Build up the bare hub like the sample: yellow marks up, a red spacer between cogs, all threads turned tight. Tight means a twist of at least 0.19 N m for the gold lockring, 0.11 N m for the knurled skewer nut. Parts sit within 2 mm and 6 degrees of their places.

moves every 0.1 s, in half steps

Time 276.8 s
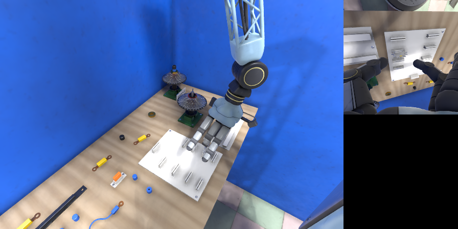C541 R536626362471595489445474421061t500457667i530624657m500541669r470625657e525449373

R487542494501496502500
R492524498
hold
hold
R500500500
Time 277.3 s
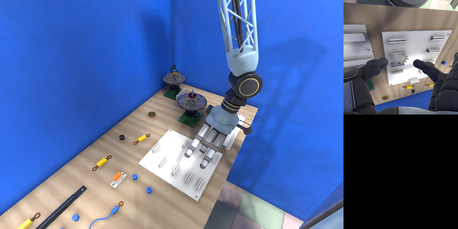C541 R535632361470595489446474420061t500457667i530624657m500541669r470625657e524456373

R498510499501500502500
R496522499503500503500
R492532498505500506500
R490534497
R493528496
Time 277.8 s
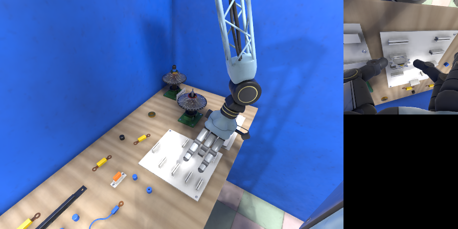C541 R533638360467594491447474419061t500457667i530624657m500541669r470625657e523463374

R494518498
R496508499
R498504499
hold
hold
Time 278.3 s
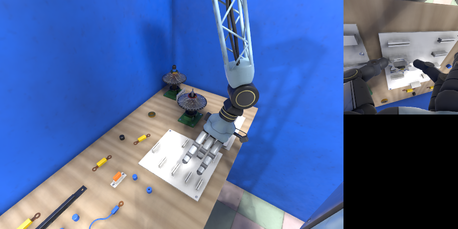C541 R532640361467594492447475419060t500458667i530624657m500541669r470625657e522465374

R497504497t500500499m500498498
R497504497499498502500t500504493m500494492
Rt500507491m500491491
Rt500509493m500496494
Rt500505500m500500501
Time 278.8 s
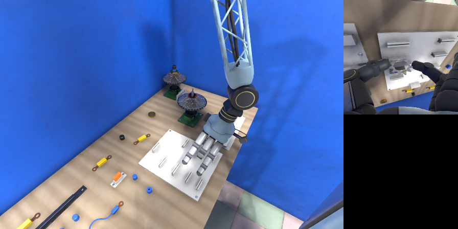C541 R532641360467594491448474419050t500464659i530624657m500537662r470625657e522466374

Rt500498506i500497502m500496501r500497502
Rt500498506i500493506m500491499r500493506
Rt500500504i500493506m500489497r500493506
Rt500504501i500492506m500491495r500492506
Rt500507496i500492506r500492506
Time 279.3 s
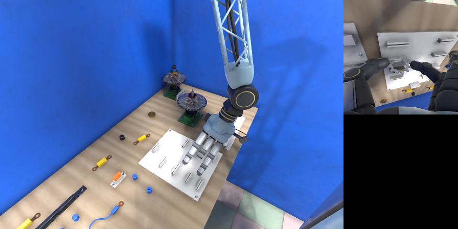C541 R532641360467594491448474419049t500460666i530616664m500532661r470616664e522465374

Rt500508495i500492506m500495496r500492506
Rt500510490i500492505m500492497r500492505
R500496500t500508492i500492505r500492505
R500482500i500492505r500492505
R500464500500502500500t500506497i500492505r500492505
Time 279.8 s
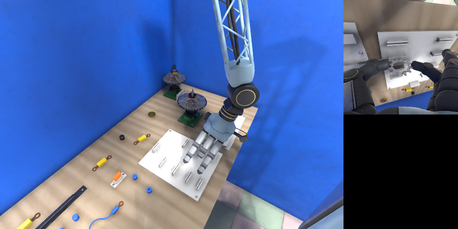C541 R532638360467594491448474419048t500463658i530604672m500534661r470604672e522464374

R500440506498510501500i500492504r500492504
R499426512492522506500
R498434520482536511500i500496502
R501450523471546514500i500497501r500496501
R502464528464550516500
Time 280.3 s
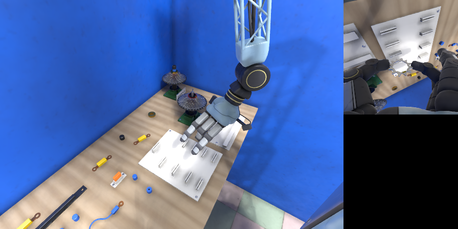C541 R531623364457590489430459441048t500463658i530596676m500534661r470595676e537449377

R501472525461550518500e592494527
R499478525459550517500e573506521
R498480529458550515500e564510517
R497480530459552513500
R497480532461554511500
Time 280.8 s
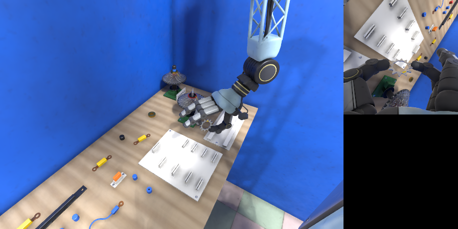C541 R531617371439578483422438495048t500463658i530595676m500534661r470594676e556448382

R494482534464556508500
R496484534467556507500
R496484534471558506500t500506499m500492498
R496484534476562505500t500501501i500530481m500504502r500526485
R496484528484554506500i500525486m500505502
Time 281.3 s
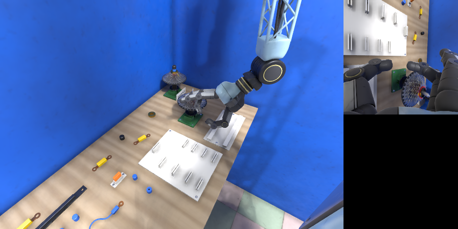C541 R529612381430571498438440550033t500469657i530610668m500525659r470607670e566448384

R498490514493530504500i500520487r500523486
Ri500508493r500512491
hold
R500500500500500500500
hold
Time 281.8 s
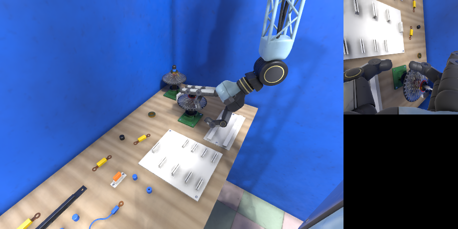C541 R529612382429570503443440556037t500468658i530620661m500529660r470624658e569448384

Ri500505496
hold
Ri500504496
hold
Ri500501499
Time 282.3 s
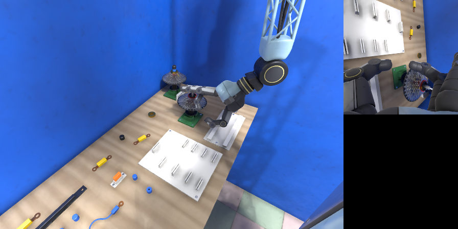C541 R529612382429570503443440556037t500468658i530624657m500529660r470623658e570448384

hold
hold
R511498512501500498500t500501500m500499500
R528494527502496494500
R545490547508490481500
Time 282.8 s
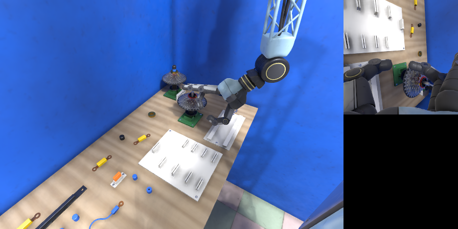C541 R533611386431572502440441555036t500469658i530625656m500528660r470623658e570447383

R557488561513484469500
R563486569515476456500
R570486575515470448500
R571486579514468444500
R571486579512466445500
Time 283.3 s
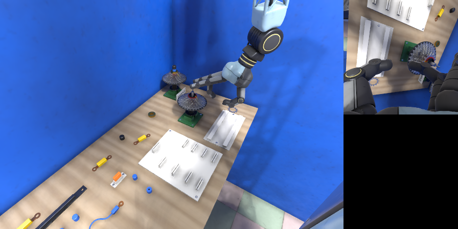C541 R551608404464593500411466530036t500469658i530625657m500528660r470623658e553435377

R569486577509466447500
R566486574507468448500
R557488563504474457500
R547490553503482470500
R539496538501490484500
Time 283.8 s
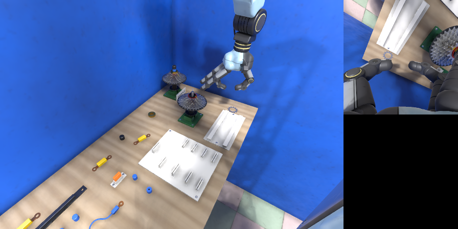C541 R566605420498600500400498508036t500469658i530625657m500528660r470623658e529439371

R528498527500496492500
R515498513
hold
hold
hold
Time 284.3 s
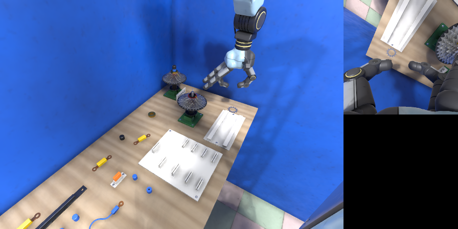C541 R569605423500600500400500507036t500469658i530625657m500528660r470623658e528441371

R505514504500502500500t500498500m500502500
R510530509500506500500t500495500m500506500
R516550515500520500500t500495500
R522564523500534500500
R528576525500546500500e515578525
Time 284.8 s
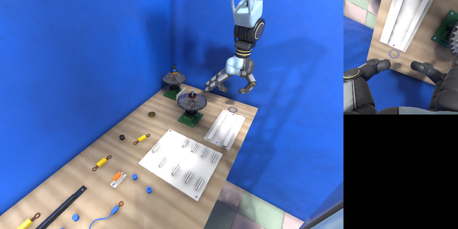C541 R573616426500600499403500524046t500464658i530625657m500534660r470623658e529451375

R529582527502552499500e519588527
R529582527502552499500e519588522
R526576524502548501500
R522564519502538501500
R516552515502526501500
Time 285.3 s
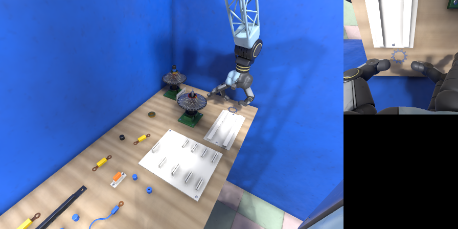C541 R579635432500600499420500561046t500464658i530625657m500534660r470623658e533473380

R512540510
R507528506502504501500
R503514503
hold
hold
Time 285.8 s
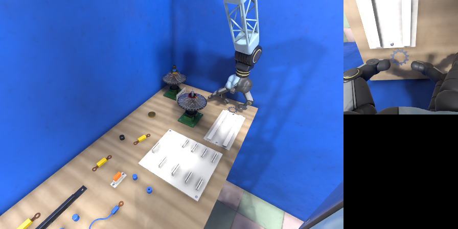C541 R580640434499600500423500563046t500464658i530625657m500534660r470623658e535479381

hold
R500512500
R500524500
R501530498
R500522500
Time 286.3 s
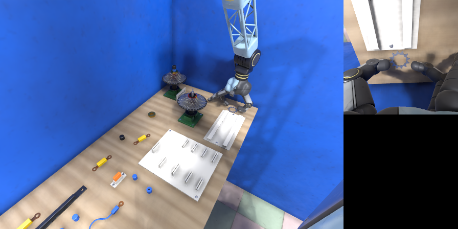C541 R580645434500600500423500563046t500464658i530625657m500534660r470623658e536483381

R500512500
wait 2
R500500500
hold
R502502501
R502504501
R501506498
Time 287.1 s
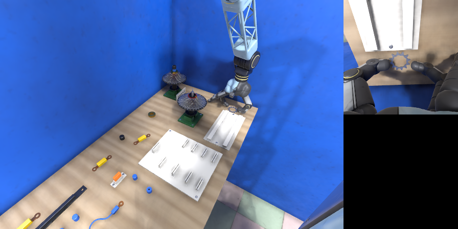C541 R581646434500600500423500563046t500464658i530625657m500534660r470623658e536485381

R500506500501500498500
R500506500
R500504500
R500500500
hold
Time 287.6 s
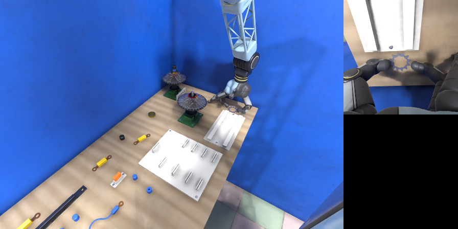C541 R581647434500600500423500563046t500464658i530625657m500534660r470623658e535485381

hold
Rt500499500
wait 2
Rt500501500m500497500
Rt500505500m500494500
Rt500509500m500491500
Rt500510500m500489500
Rm500499500
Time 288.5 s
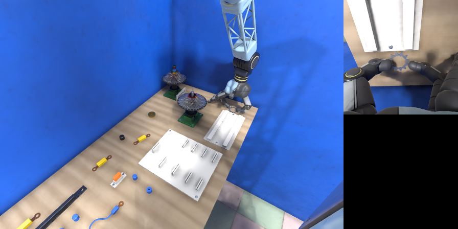C541 R581647434500600500423500563032t500470657i530625657m500526660r470623658e535485381

Rt500501500i500498502m500498499r500500499
Rt500501499i500493506m500496498r500496503
R500502500i500493506m500495498r500493506
Rt500501499i500493506r500494505
R501502498t500502500i500492506m500497500r500494504
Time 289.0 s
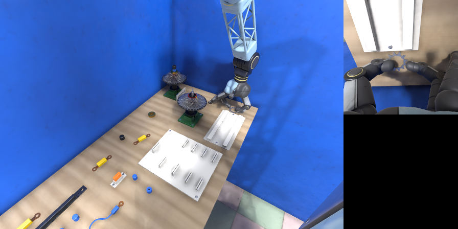C541 R580647434500600501423500563024t500474657i530619662m500521658r470618663e536485381

Rt500502500i500492506r500494504
R500500500500500500500t500502500i500492506m500498500r500494504
Rt500503500i500492506m500498500r500492506
Ri500492505m500497500r500492505
Rt500503500i500495503r500492505
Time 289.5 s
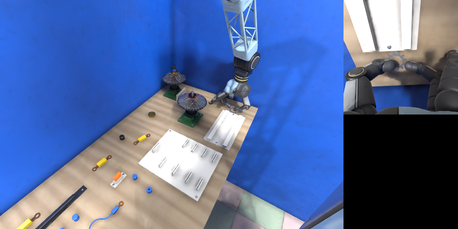C541 R580647434499600502423498563018t500477657i530613666m500518658r470613666e537484381

Ri500496503m500498500r500494504
R505502497t500497501i500512490m500507502r500512491
R505498497t500492501i500514488m500511502r500514489
R502494499t500489500i500514488m500514501r500515487
R501488498t500488501i500506495m500513500r500506494
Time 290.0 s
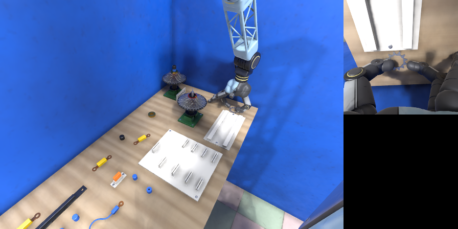C541 R581646434499600501423499563031t500472658i530625657m500526660r470624657e536484381

R503486497499500498500t500490503i500501500m500510503r500501499
R507490496497498497500t500493503r500501499
R508494494495498496500r500501499
R507498492r500502498
R507500492
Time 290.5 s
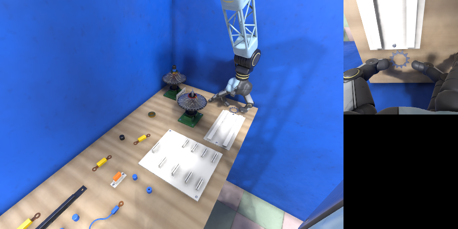C541 R582644433501600499422502562051t500462661i530625656m500536663r470623659e534483380

R508504494r500503497
hold
R500504500
R498502499
hold
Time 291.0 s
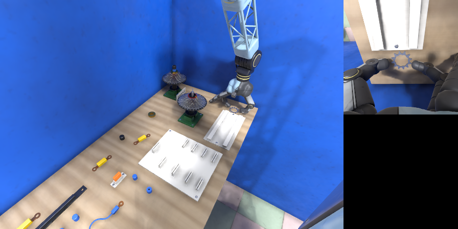C541 R583645432502600499422502563051t500462661i530625656m500536663r470622659e535484380

hold
hold
R499502502
R499502504501500502500
R499504504
R499504502
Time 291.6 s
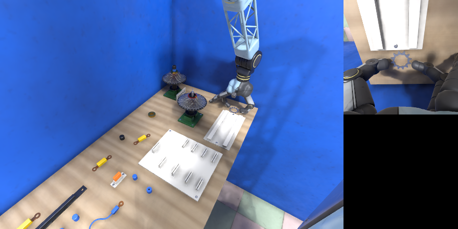C541 R583645432501600499422501563051t500462661i530625656m500536663r470622659e536484381

hold
R498504499
R500504500
R501506498
R500500500
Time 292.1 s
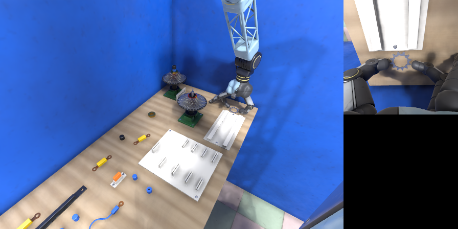C541 R582646432500600499422501563051t500462661i530625656m500536663r470622659e536485381

hold
Rm500501500
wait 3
R501502498t500501498m500499498r500502498
R501504498t500502499i500499501m500497499
R500506500t500504498i500494505m500494498r500499500
R500504500t500505498i500493506m500492498r500496504
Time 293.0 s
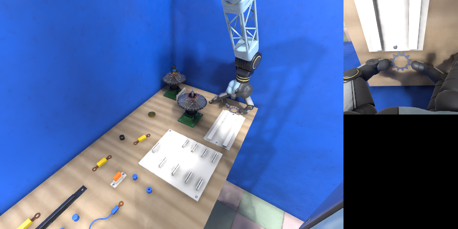C541 R582647432500600499422501563047t500463660i530624658m500534661r470621661e536485381

R500504500t500500498i500501499m500501499r500505496
R501504498t500498501r500505495
R501504498500500500500t500498500m500504500r500506494
Rr500502498
Rt500499500m500503501
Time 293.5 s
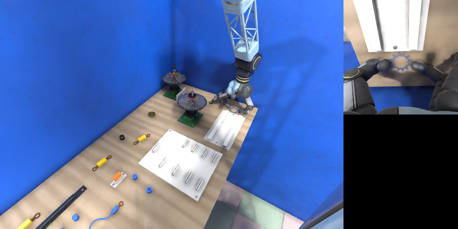C541 R583647432500600500422500563047t500463658i530624657m500534659r470625656e536485381

Rm500503501
Rt500501500m500500501
Rt500504500m500495501
Rt500508500m500492501
Rt500511500m500490501
Rt500500499i500499501m500498499r500498502
Rt500501498i500494505m500495497r500493506
